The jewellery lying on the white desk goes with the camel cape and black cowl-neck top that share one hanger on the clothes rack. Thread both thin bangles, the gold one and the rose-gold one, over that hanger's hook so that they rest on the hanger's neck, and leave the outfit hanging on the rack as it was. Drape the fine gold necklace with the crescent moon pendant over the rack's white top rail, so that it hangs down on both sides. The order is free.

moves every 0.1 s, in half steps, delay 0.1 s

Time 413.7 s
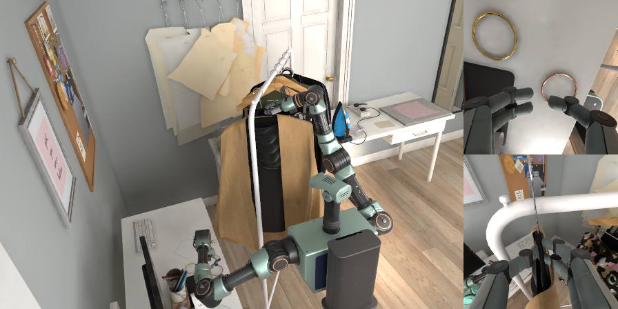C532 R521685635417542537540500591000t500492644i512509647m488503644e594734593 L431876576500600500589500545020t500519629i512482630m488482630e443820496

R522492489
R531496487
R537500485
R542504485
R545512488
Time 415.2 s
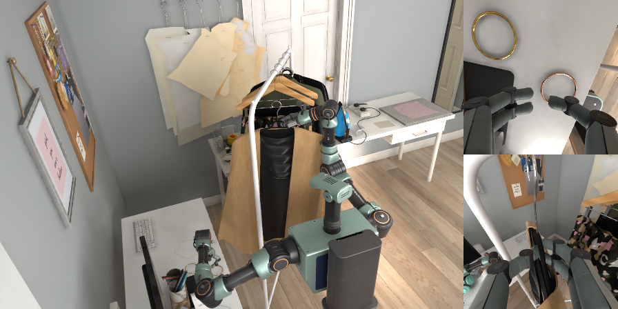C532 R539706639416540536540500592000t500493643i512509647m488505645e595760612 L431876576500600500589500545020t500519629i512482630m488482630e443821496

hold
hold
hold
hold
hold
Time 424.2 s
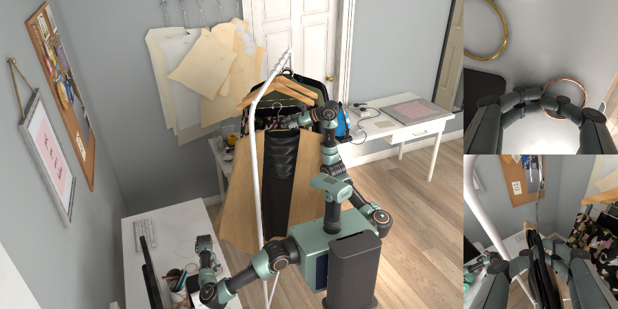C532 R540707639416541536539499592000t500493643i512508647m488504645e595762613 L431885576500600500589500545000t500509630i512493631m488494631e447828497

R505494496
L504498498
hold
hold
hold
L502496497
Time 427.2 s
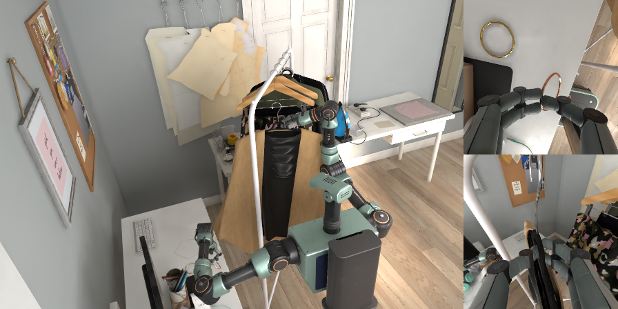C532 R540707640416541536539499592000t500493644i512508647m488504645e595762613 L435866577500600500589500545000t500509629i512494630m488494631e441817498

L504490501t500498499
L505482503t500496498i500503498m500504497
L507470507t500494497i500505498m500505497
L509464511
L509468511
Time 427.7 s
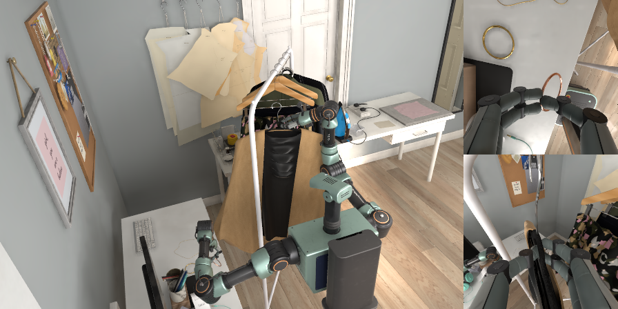C532 R540707640416541536539499592000t500493644i512508647m488504645e595762613 L436862579500600500589500545000t500509629i512494631m488494630e442819500

L507476507i500505497
L504486501
hold
hold
hold
hold
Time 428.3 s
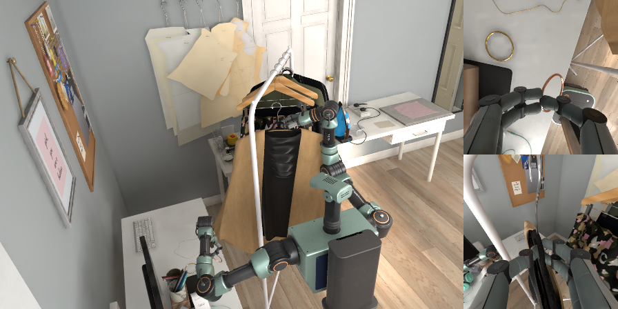C532 R540707640416541536539499592000t500493644i512508647m488504645e595762613 L436859581500600500589500545000t500509629i512495631m488494630e443822504

hold
hold
hold
hold
hold
hold
hold
hold
hold
hold
hold
hold
Rm500479487
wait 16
Li500506496
hold
hold
hold
hold
hold
hold
hold
hold
L503488502503502502500
L503478509506504502500
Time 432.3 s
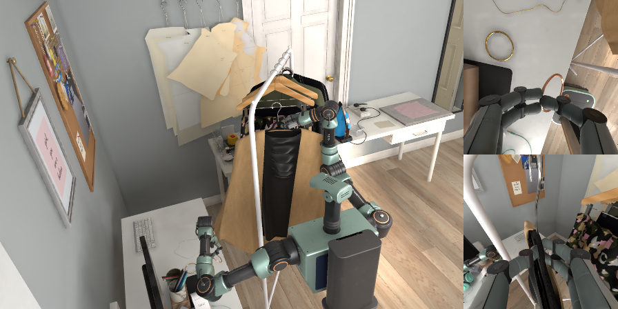C532 R540707640416541536539499592000t500493644i512508647m488504645e595762613 L436859581500600500589500545000t500509629i512495631m488494630e443822504

L505462521512506504500
L507448532517508504500
L510430541523512506500
Ri500483492m500479486 L512418550529516508500
L512406552532518510500
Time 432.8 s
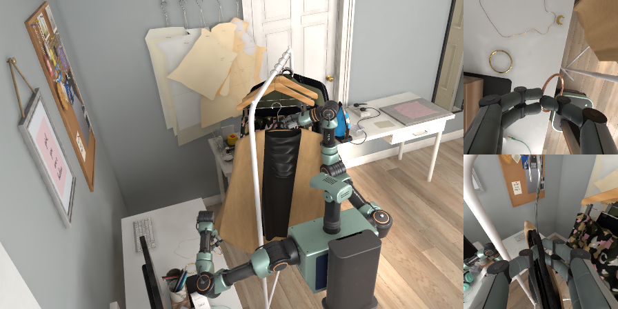C532 R540707640416541536539499592000t500493644i512508647m488504645e595762613 L437848588497599512592498539000t500509629i512495631m488494630e442821508

L515404549532516510500
L517400546532516510500
L516398543532518510500
L517396539531518512500
L519396535532518513500
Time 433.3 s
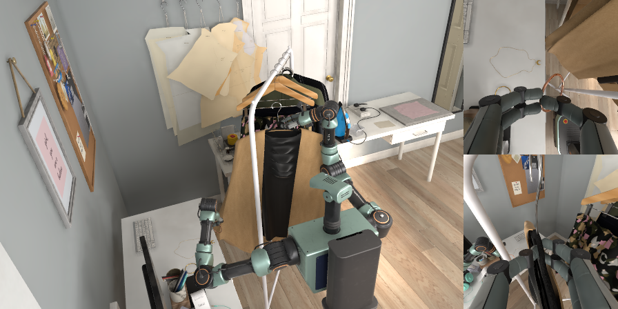C532 R540707640416541536539499592000t500493644i512508647m488504644e595762613 L440823603493591541597498523000t500509629i512495631m488494630e440817515

L521396529531516514500
L523392523531516514500
L525390520531516514500
L525390517532516517500
L526392511532516517500
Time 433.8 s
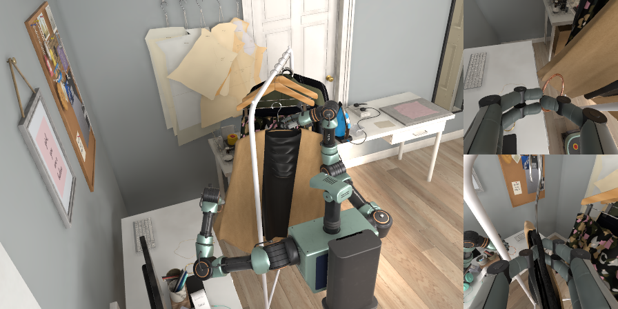C532 R540707640416541536539499592000t500493644i512508647m488504644e595762613 L445795611491575565600506508000t500509629i512495631m488494630e440813525

L530390506532516517500t500495498i500506495
L530392502531516519500
L531392497531514519500
L532392493531514519500
L534390490531514519500
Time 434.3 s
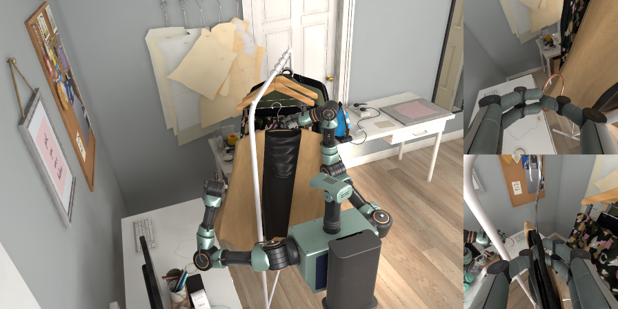C532 R540707640416541536539499592000t500493644i512508647m488504644e595762613 L452767614491553585598521498000t500509629i512495631m488494631e440807534

L537390485531512522500
L537392482531512522500
L538394477531512522500
L538396473530510521500
L541398470531510522500
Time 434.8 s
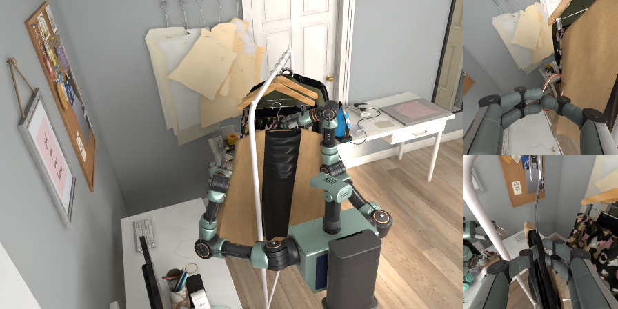C532 R540707640416541536539499592000t500493644i512508647m488504644e595762613 L460738611494526596591540495000t500509629i512495631m488494631e442798544

L543398469531510522500
L544400465530510523500
L546400461532508524500
L547400460532508524500
L547404460530508523500
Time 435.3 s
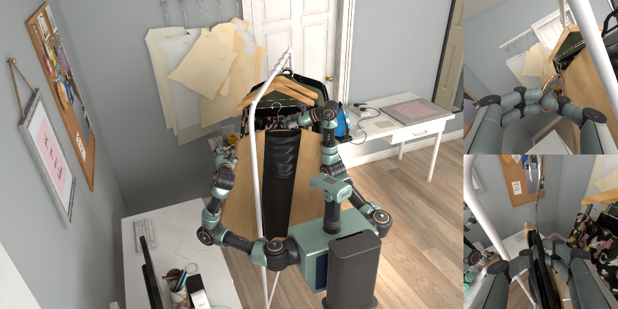C532 R540707640416541536539499592000t500493644i512508647m488504644e595762613 L472709602501496600580561502000t500509629i512495631m488494631e448784555

L548404458530506523500
L552404460532504524500
L554406464532504524500
L556408468529504525500
L560408476528504527500
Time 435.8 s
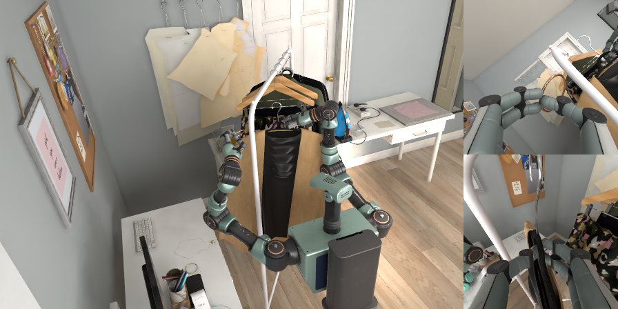C532 R540707640416541536539499592000t500493644i512508647m488504644e595762613 L483686593508472596567573515000t500508629i512495631m488494631e455773563

L565412487526502525500
L570420505522500525500
L572430523517500524500
L574442544512498525500
L574456559506498523500
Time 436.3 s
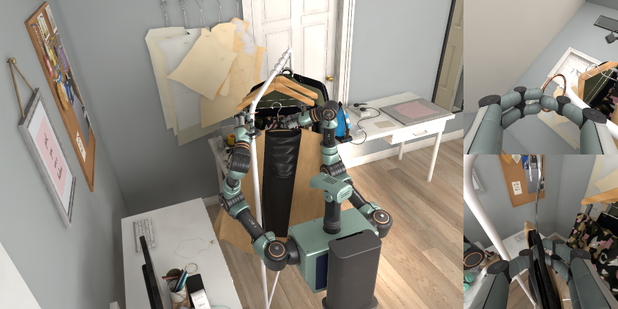C532 R540707640416541536539499592000t500493644i512508647m488504644e595762613 L499664593519457588549582530000t500508629i512495631m488494631e475759574

L572474572500496522500
L567488578496496519500
L563504581493496517500
L558514577491496513500
L554520574491496513500
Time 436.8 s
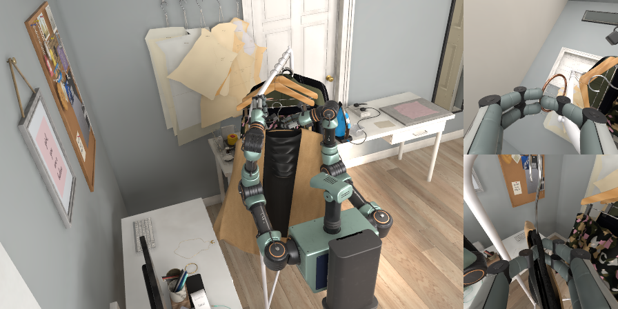C532 R540707640416541536539499592000t500493644i512508647m488504644e595762613 L517659613524462589531590530000t500508629i512495631m488494631e497756582

L548522567491498513500
L538522558493498510500
L532522549495498507500
L521518536
L513512524499500502500
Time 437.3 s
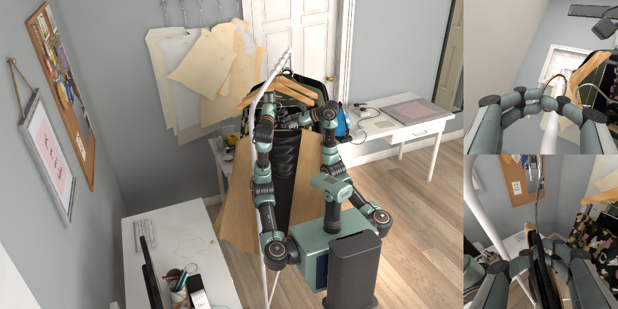C532 R540707640416541536539499592000t500493644i512508647m488504644e595762613 L529665631525471592521595524000t500508629i512495631m488494631e509760586

L508508513
L505504506
hold
hold
hold
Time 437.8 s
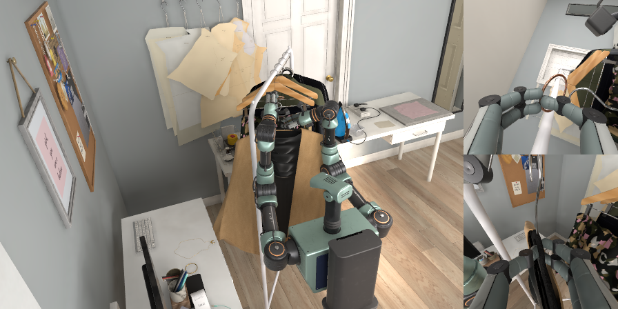C532 R540707640416541536539499592000t500493644i512508647m488504644e595762613 L530668636525472593521595523000t500508629i512495631m488494631e511763587

hold
hold
L500498493
Lt500496499m500506496
hold
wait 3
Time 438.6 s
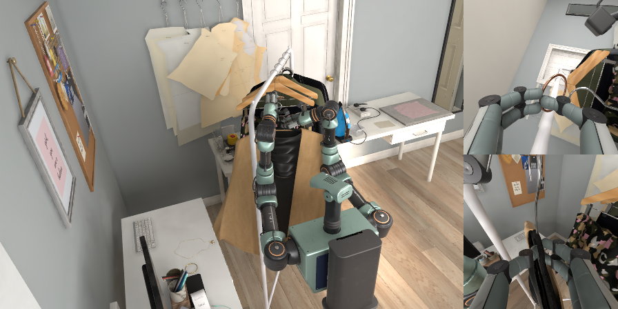C532 R540707640416541536539499592000t500493644i512508647m488504644e595762613 L530668636525472593521595523000t500508629i512495631m488494631e511763587

hold
hold
hold
hold
hold
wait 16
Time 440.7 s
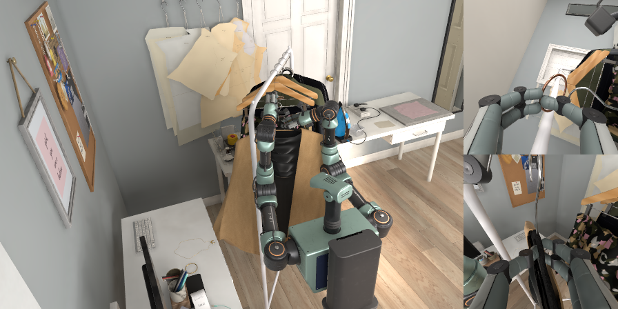C532 R540707640416541536539499592000t500493644i512508647m488504644e595762613 L530668636525472593521595523000t500508629i512495631m488494631e511763587

hold
hold
hold
hold
hold
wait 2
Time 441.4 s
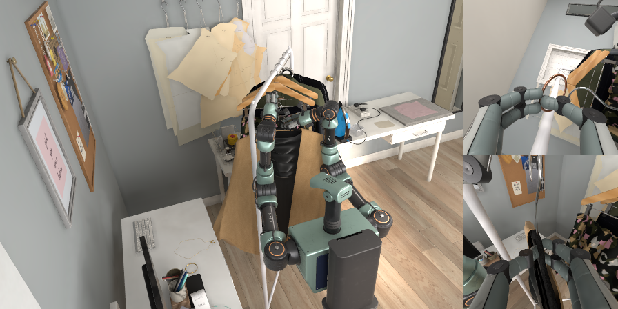C532 R540707640416541536539499592000t500493644i512508647m488503644e595762613 L530668636525472593521595523000t500508629i512495631m488494631e511763587

hold
hold
hold
hold
hold
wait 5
